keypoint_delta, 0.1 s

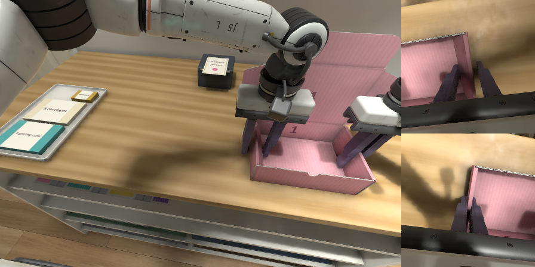R 342 361 239, 0 100 0, -99 0 15, 6. L 134 358 271, 0 100 0, -99 0 16, 40. Base. Head 10 48. Camera 380, 0 74 67, 100 0 0

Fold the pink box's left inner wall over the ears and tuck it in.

R500503500504500499495499500 L495500501539500494461500506 B500500500 E499499
